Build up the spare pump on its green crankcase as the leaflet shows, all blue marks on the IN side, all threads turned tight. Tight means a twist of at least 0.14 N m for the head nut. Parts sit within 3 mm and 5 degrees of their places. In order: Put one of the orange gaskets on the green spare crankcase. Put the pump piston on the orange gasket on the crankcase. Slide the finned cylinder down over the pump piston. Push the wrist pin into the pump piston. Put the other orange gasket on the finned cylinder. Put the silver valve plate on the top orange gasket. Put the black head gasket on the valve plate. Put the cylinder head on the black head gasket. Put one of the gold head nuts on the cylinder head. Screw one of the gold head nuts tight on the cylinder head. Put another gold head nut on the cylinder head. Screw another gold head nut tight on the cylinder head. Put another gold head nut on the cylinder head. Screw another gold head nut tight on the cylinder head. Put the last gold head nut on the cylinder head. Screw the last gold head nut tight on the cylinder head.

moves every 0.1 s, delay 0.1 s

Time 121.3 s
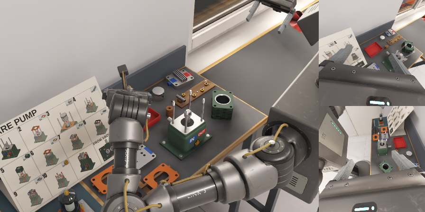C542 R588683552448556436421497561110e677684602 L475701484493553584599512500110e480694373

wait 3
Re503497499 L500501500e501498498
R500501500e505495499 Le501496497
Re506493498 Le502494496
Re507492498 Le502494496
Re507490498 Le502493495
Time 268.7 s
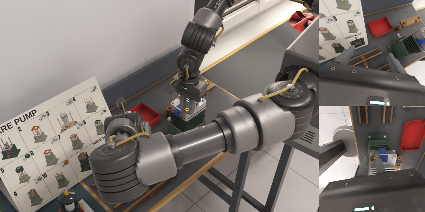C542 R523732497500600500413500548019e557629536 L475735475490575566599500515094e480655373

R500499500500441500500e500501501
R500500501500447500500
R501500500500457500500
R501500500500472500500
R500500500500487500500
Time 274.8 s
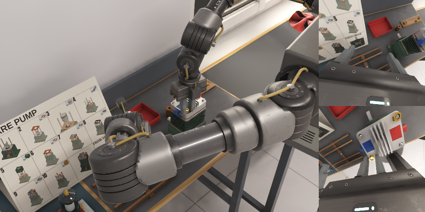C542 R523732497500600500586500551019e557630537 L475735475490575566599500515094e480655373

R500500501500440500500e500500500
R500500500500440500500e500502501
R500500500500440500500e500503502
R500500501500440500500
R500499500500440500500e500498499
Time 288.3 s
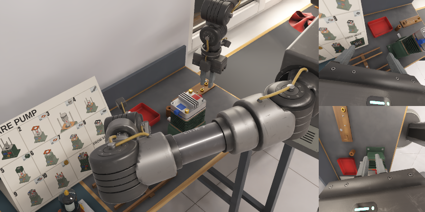C542 R543736537498600497587501451020e580636578 L475735475490575566599500515094e480655373

R507532544501472499500
R505534544501474500500
R503535543501476500500
R502536543502478500500e511527509 Le500499500
R500536543502481501500e510532508
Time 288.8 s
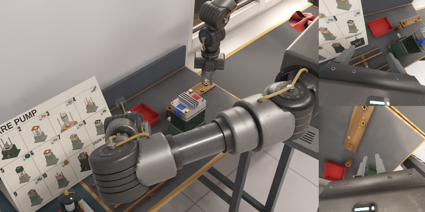C542 R546753559500600497600500496020e587645586 L475735475490575566599500515094e480655373

R499537541502488501500e510536506
R498536537
R498530526501499500500
R498522516
R499511506
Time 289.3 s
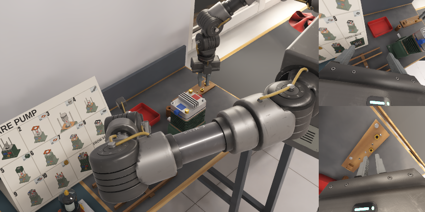C542 R545771579500600499599500515020e591660588 L475735476490575566599500515094e480655373

hold
hold
hold
hold
R500505499500497500500
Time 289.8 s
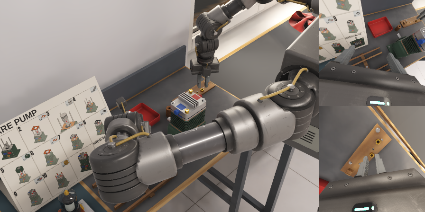C542 R545773580500600500599500515020e591663587 L475735475490575566599500515094e480655373

R500511499500495500500
R500514499500495500500e501513497
R500512500e502515498
R501508500
hold
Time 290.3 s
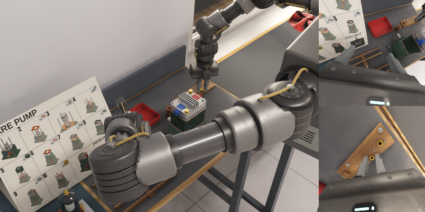C542 R545779580500600500598500520020e590667586 L475735475490575566599500515094e480655373

hold
hold
R500500500500500500489
hold
hold
hold
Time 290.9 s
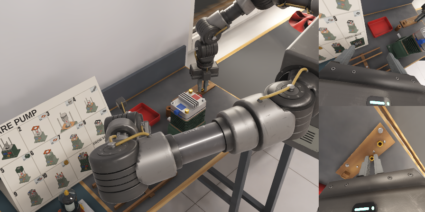C542 R545779580500600500598500520013e591668586 L475735475490575566599500515094e480655373

hold
hold
R500488499500496500500
R501475496500490500500
R505463487500477500500
R510457475500466500500
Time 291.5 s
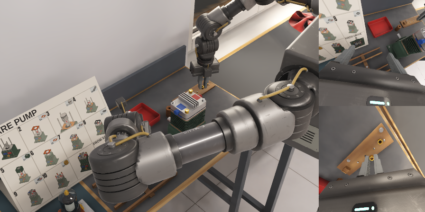C542 R545774579500600500597500526012e591664587 L475735476490575566599500515094e480655373

R512455465500459500500e505466507
R514458461500456499500
R513462457500454499500
R513465457500453499500
R511468458500453499500
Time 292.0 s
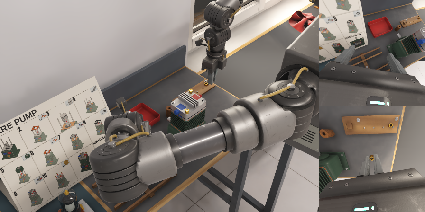C542 R551753563499600501557500582012e592647590 L475735475490575566599500515094e480655373

R508469459500452499500
R506472461500452499500e482472482
R503475464500453499500e483474482
R500478467499453500500e483477479
R497480469499453500500
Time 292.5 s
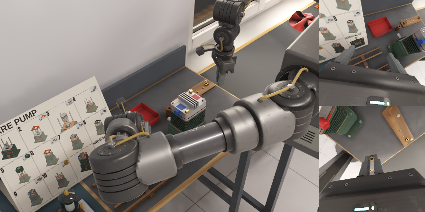C542 R556737541500600501470499595012e585633582 L475735475490575566599500515094e480655373

R495482471500453500500
R492484472500452500500
R488485473500452500500
R486487474500452499500
R483490476500453499500e484487475
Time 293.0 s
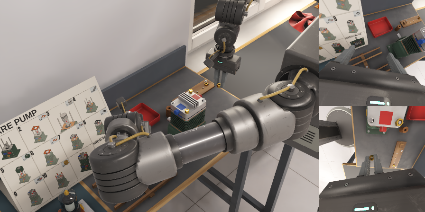C542 R552729527499600500409499541012e577624572 L475735475490575566599500515094e480655373

R481492477499453500500e485488474
R479494478499452500500
R478496479500452500500
R479499481500453500500
R482502484500456500500
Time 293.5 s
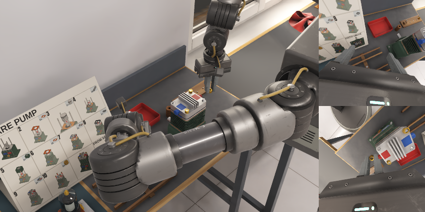C542 R542725515500600500408500461012e569619558 L475735475490575566599500515094e480655373

R488506489500465500500
R495508495500478500500
R499506499500490501500
hold
R501500501500499500500
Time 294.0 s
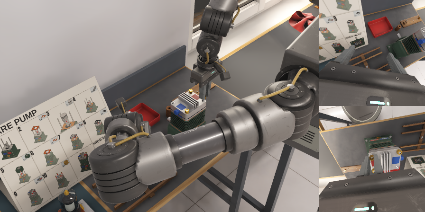C542 R538728511500600500433500425012e565620551 L475735475490575566599500515094e480655373

R501500500
hold
hold
hold
R500501501
R500502501
